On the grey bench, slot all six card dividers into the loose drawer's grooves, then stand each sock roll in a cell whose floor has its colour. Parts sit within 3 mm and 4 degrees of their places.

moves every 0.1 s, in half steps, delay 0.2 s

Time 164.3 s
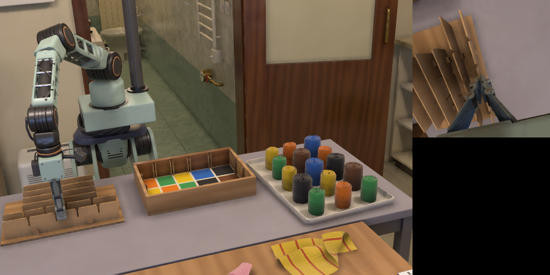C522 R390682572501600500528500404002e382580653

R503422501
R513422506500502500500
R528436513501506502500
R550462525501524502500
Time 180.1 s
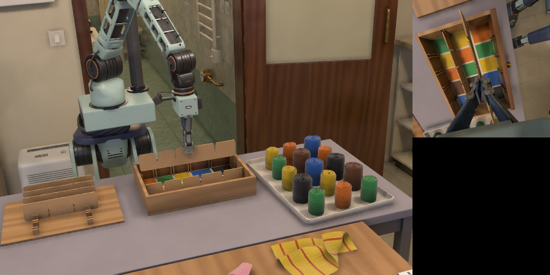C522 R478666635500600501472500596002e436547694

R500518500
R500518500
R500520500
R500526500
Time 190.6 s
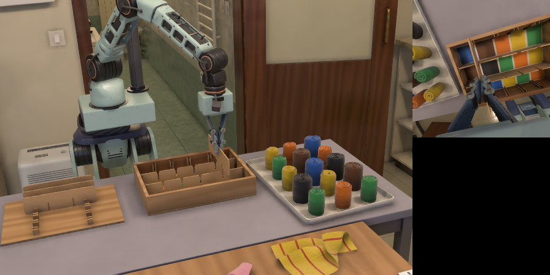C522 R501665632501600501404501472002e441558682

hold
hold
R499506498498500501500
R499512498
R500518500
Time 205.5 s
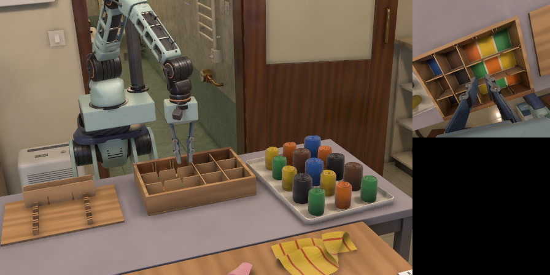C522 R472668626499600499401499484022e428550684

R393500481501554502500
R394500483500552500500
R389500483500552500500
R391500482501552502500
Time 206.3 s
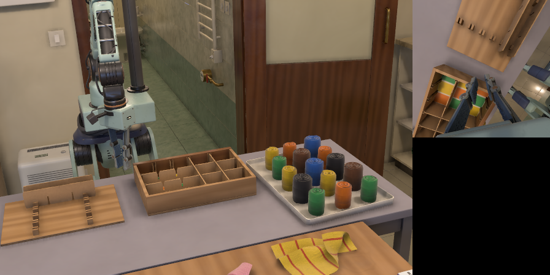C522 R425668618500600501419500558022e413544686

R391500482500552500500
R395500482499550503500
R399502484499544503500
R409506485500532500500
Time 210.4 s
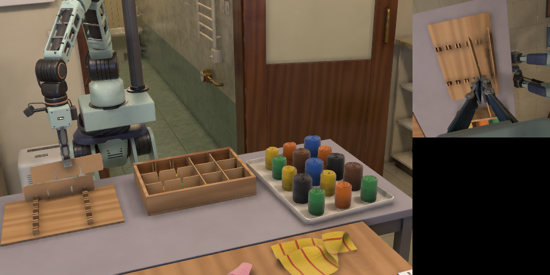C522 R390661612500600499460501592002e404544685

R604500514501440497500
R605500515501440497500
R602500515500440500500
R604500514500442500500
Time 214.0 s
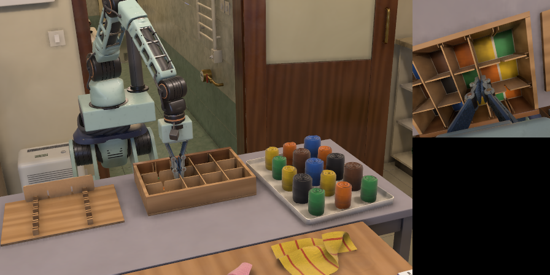C522 R470683623500600499404500471002e430556676

hold
R500500500
hold
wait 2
R502500499500500500516
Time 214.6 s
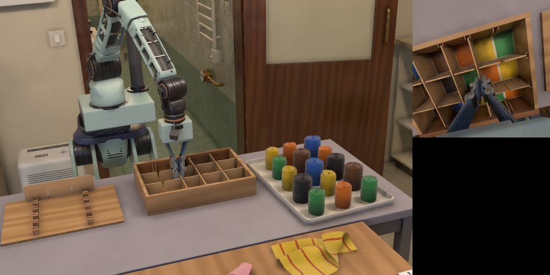C522 R470683623500600499404499471002e430556676

hold
hold
hold
R500496500
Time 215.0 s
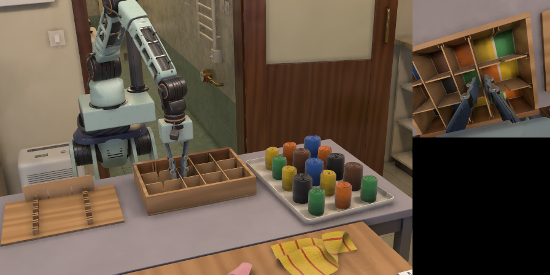C522 R470683623500600499404499471022e430556676

R498486501
R496468500
R489444498500502500500
R473434499501508502500
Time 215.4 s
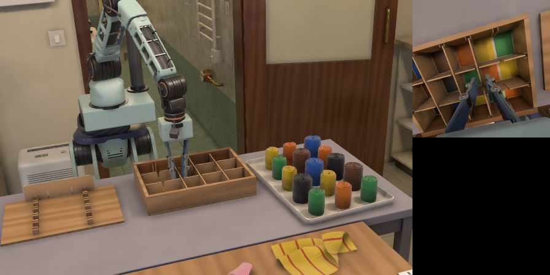C522 R470681623500600499404499471022e430555677

R444444498501522502500
R417466497500536500500
R400486496502550499500
R390496495502558499500
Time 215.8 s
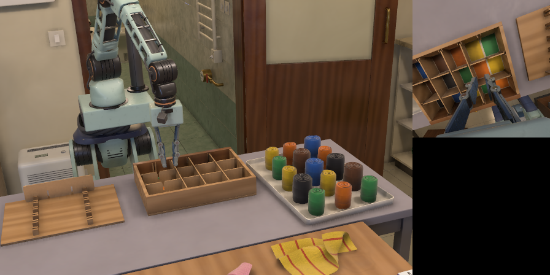C522 R461669623499600499402499482022e425549683

R391500497500558500500
R391500497500560500500
R394500497501558502500
R390500495501558502500
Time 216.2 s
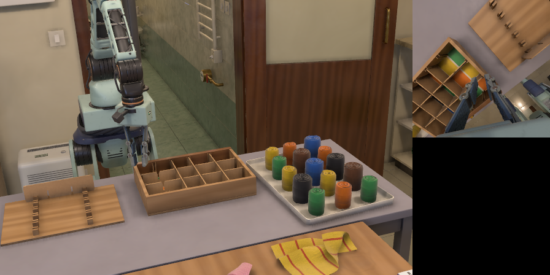C522 R437668622500600500403500525022e416544687

R392500496500558500500
R390500495500560500500
R390500495499560503500
R391500497499558503500
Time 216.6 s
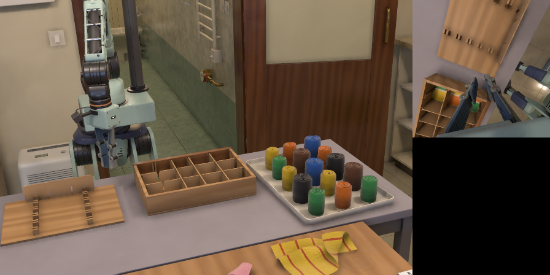C522 R417668621501600500420500560022e410542688

R389500498500560500500
R398502497500552500500
R410506496499536503500
R427510497499522503500
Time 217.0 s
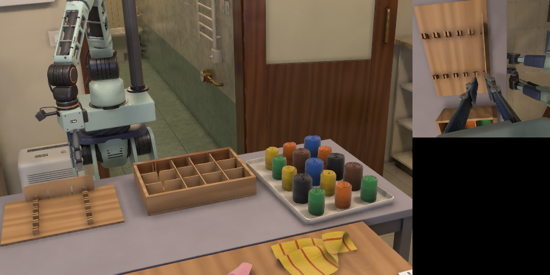C522 R390668621501600500459500591022e404542687

R456514498
R476516499
R493514500
R498510501
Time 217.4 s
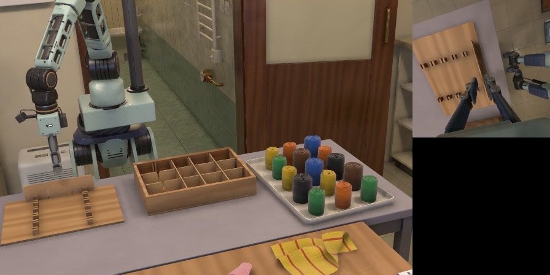C522 R377670620500600500472500596022e400544684

R500506500
hold
hold
hold
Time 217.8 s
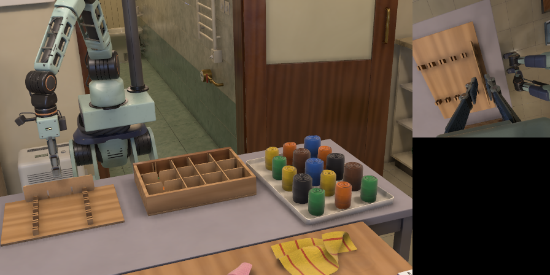C522 R376672620500600500472500596022e400545682

R500512500
R500524500
R500534500
R500536500
R500530500
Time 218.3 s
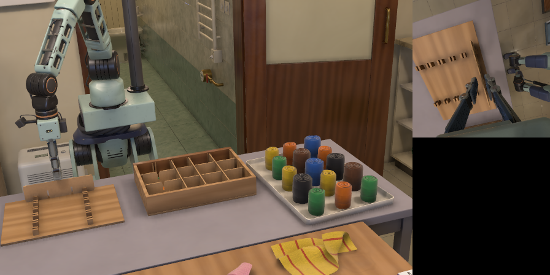C522 R376674620500600500472500596022e399546681

R500522500
R500514500
R500510500
hold
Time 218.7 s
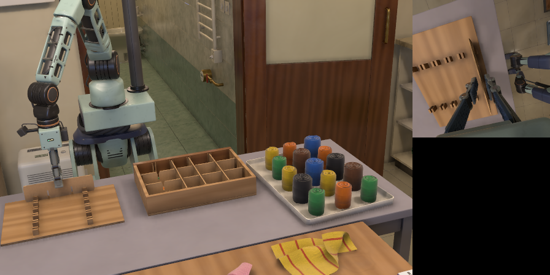C522 R376681620500600500472500596022e399549677

R500502500499500498478
hold
R498500501500500500500
hold
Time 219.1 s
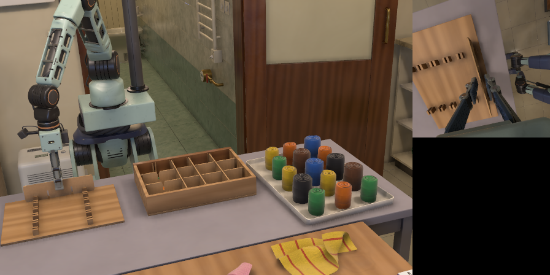C522 R376683620500600499472501596022e399549676

hold
hold
R500498500
R500486500
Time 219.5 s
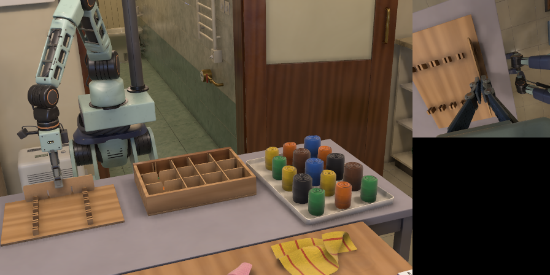C522 R376683620500600499472501596002e398549676

R500466500
R502438499
R504420500
R519424500502498499500
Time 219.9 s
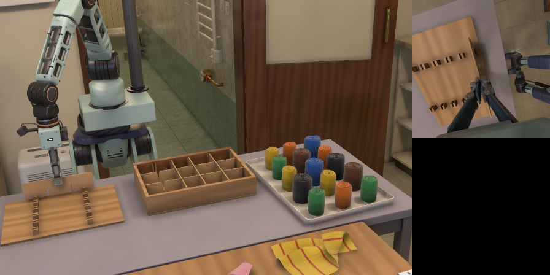C522 R376679620500600499472501596002e399548678

R538440499502492499500
R565464498501474502500
R589482497500454500500
R602494499502440499500
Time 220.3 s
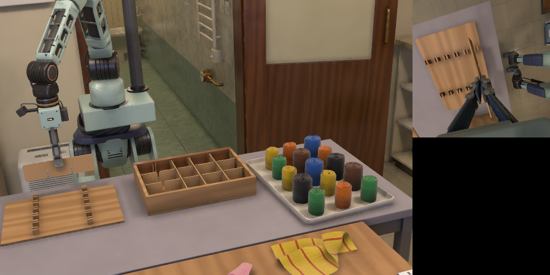C522 R379665620500600499471501596002e401542688

R600500500502436499500
R599500498500436500500
R597500499500436500500
R599500498499436498500
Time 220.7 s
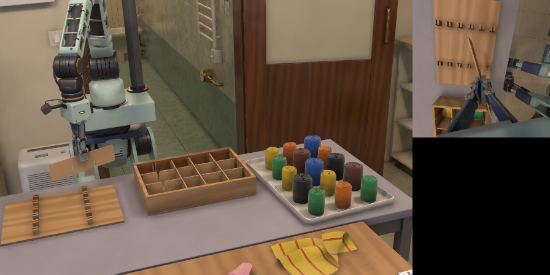C522 R400661620500600500434500575002e406541691

R599502498501436497500
R599500498502436499500
R599500498500436500500
R599500498499436498500
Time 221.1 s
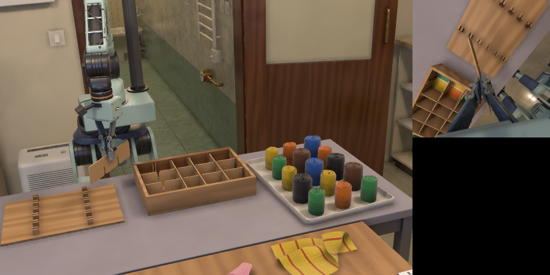C522 R419661619500600500409500542002e410541690

R593502500499440498500
R587506498500452500500
R578510499500466500500
R555514500499480498500
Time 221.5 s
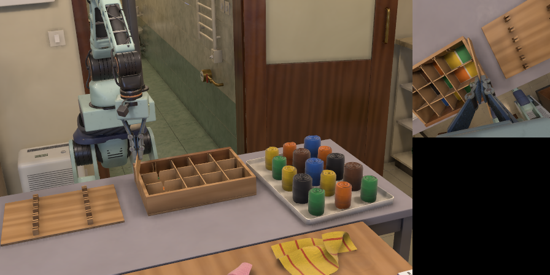C522 R443661619500600500401500488002e416544687

R531518499
R512516500
R504512500
R500508500
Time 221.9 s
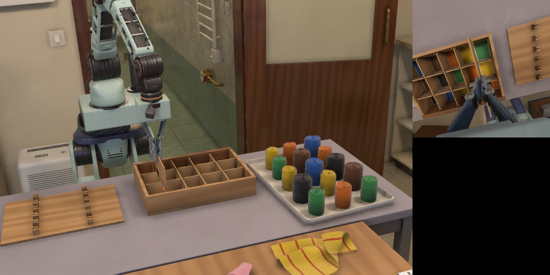C522 R455664619500600500404500471002e420547684

hold
hold
hold
R500506500501500502500
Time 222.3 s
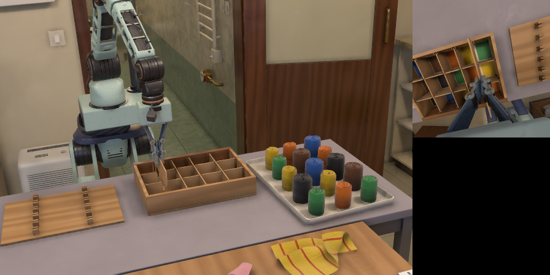C522 R456666619500600499404500472002e421548683

R500514500
R500518500
R498518501
R498520501
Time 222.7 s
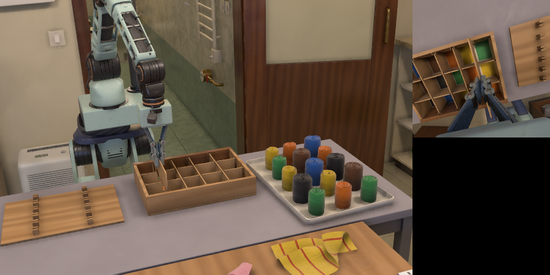C522 R456668619499600500404499472002e421549682

R500522500
R500528500
R500532500
R500536500
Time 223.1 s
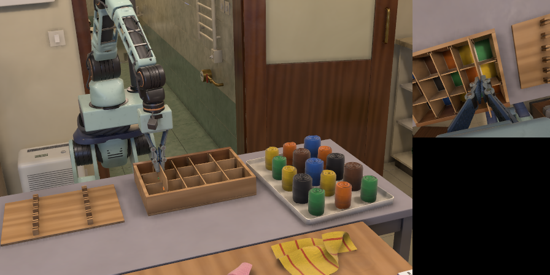C522 R456672619500600500404500471002e422550680

R498534501
R499528498
R498524501
R500516500
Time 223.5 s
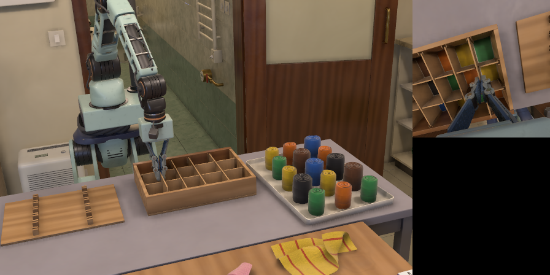C522 R456680619500600500404500471002e424553677

R500510500
hold
R498504501
hold
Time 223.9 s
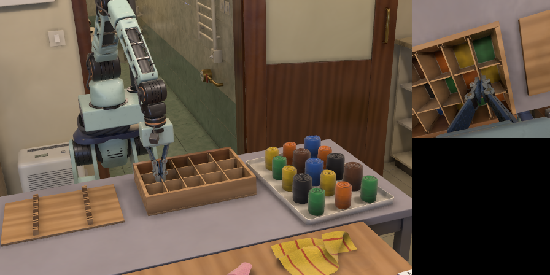C522 R456683619500600500404500471002e424554675

hold
R500500500500500500500
hold
hold
hold
R500500500500500500516
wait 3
R500496500
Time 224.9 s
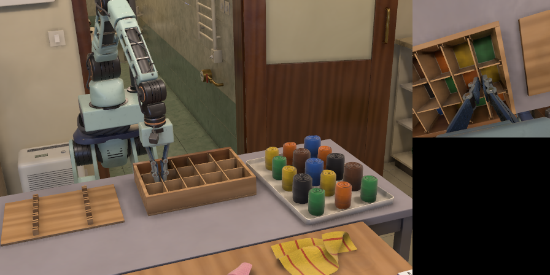C522 R456683619500600500404500471015e424554675

R500488500
R500474500500498500540
R500456500500490500540
R500448500500478500540
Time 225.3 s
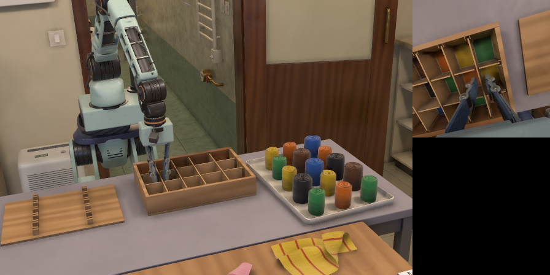C522 R456682619500600500404500471022e424554676

R500452500500462500500
R499458498501448502500
R499460498501444502500
R502460499502444499500
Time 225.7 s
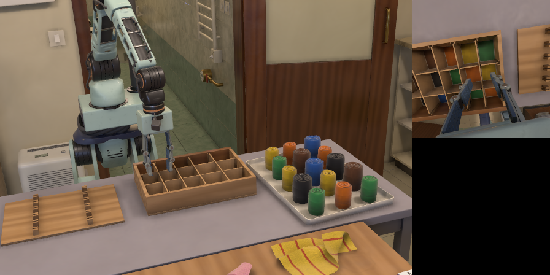C522 R456672619500600499410500456060e421550680

R501462502502446499500
R500464500500450500500
R500470500500464500500
R500478500500478500500
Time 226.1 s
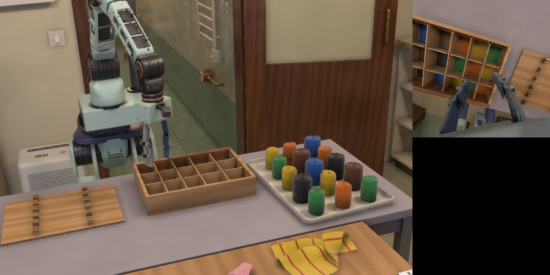C522 R455663619500600500436500423064e416547682

R502488499
hold
hold
hold
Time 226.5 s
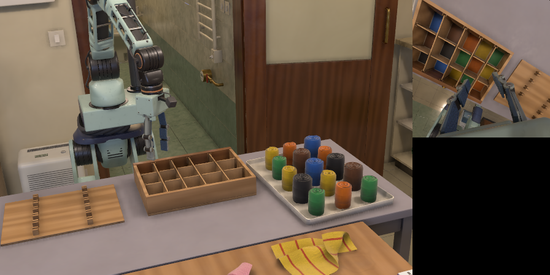C522 R456658619500600500452500412064e415546683

hold
B500502500
B500505500
B501508500
B501511500
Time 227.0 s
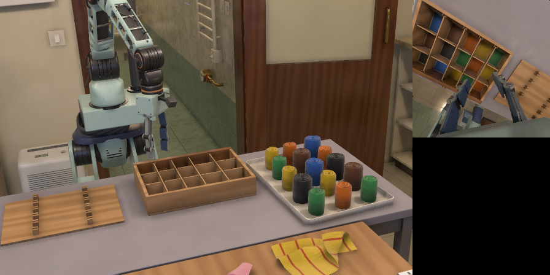C522 R456658619500600500452500412064e415546683

B501513500
B501516499
B502519499
B502521499
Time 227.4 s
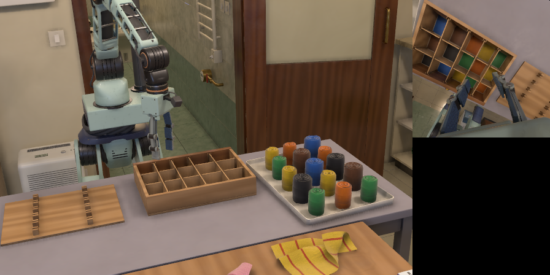C522 R459658619500600500452500412064e419546684

B502523500
R498500501 B502526500
B502528499
B502529499
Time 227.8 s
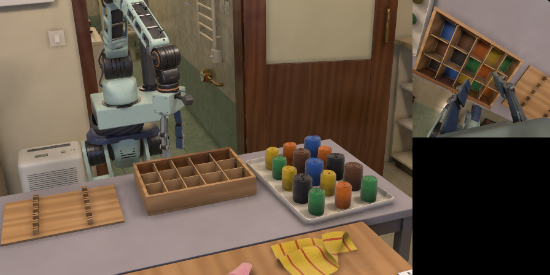C522 R469658621500600500452500412064e428546686

B502531499
B503533499
B503535499
B503536500
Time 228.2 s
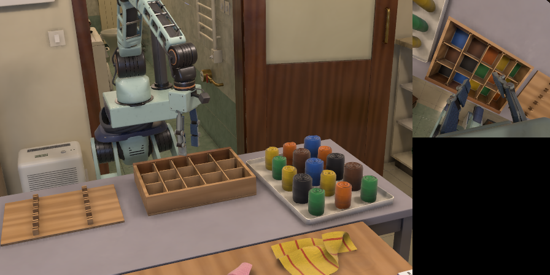C522 R481658624500600500451500413064e440546689

B503537500
B503538499
B503539499
B503539499
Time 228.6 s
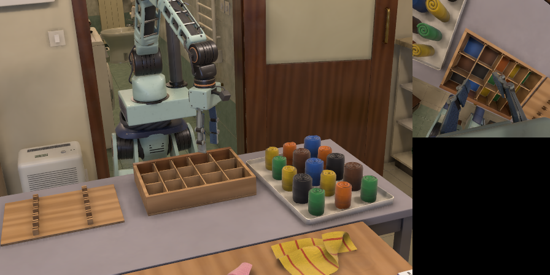C522 R494658627500600500451500413064e455546692

B503539499
B503539499
B503539499
B504540499
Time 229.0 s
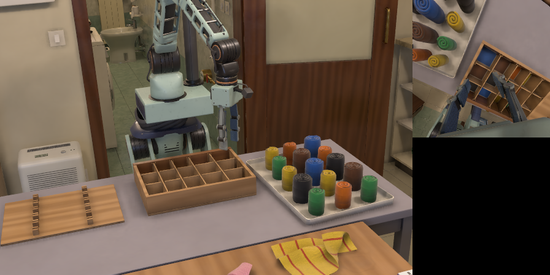C522 R512658631500600500451500413064e472546696

B504540499
B503539499
B503537499
B503535499
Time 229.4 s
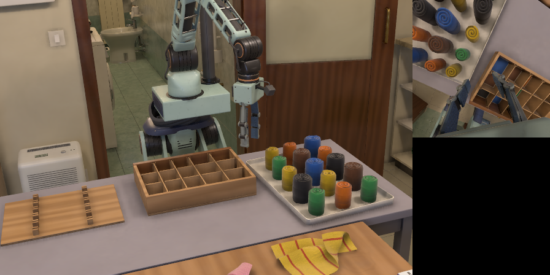C522 R529658634500600500451500413064e489546699

B503534499
B502533499
B502532500
B502530500
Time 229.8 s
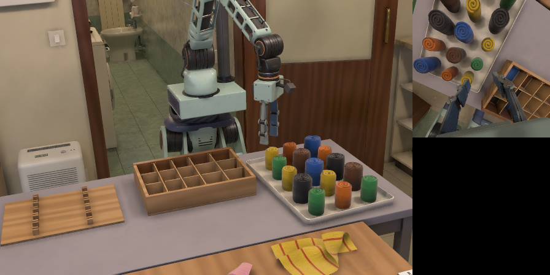C522 R544658637500600500450500413064e504546702

B503528499
B502525499
B502524499
B502522500
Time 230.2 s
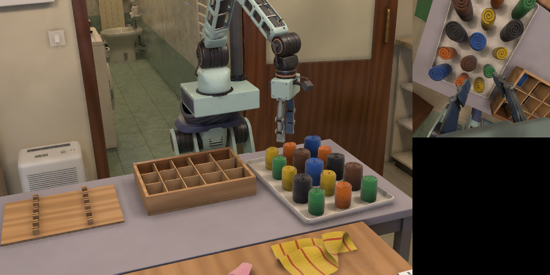C522 R557658640500600500450500413064e517546705

B502518500
B501516500
B501514499
B501511499
